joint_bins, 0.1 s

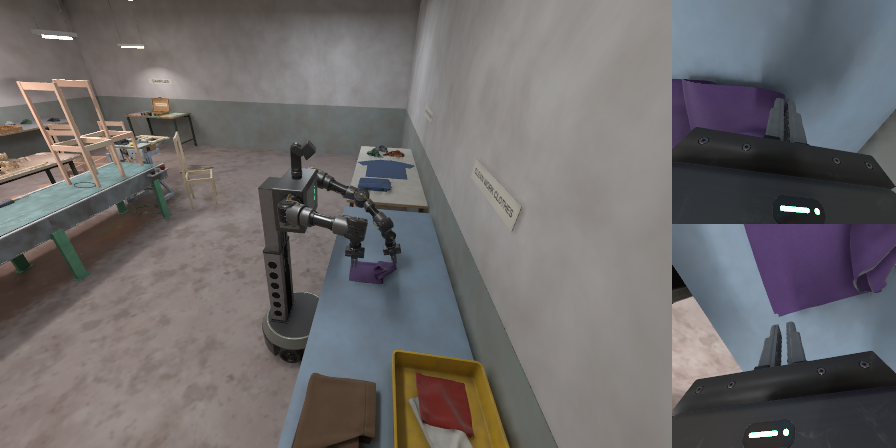R joints 92 21 -115 116 -67 -9 94, 425 -153 117, 0 0 -100, 100 -1 0, 9. L joints 80 -12 -129 38 -49 6 61, 680 28 41, 30 -1 -95, 95 -1 30, 4. Torso joints 814. Base. Camera 506 -1493 1180, -13 85 -50, 99 16 2

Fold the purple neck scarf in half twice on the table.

128 128 128 128 128 128 128 28 127 127 127 126 128 129 127 2 128 128 128 128
